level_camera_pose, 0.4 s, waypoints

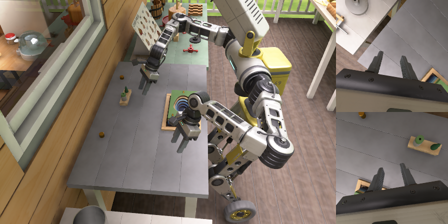R -138 824 1075, -38 91 -18, -41 1 91, 42. L 24 787 680, -35 93 -14, -38 0 92, 45. Base. Camera 956, -1 67 74, 100 2 0
R465706519462591482459501591042 L506697420465593486462500592045 B500500500

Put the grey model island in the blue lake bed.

R441712532458591501503500600042
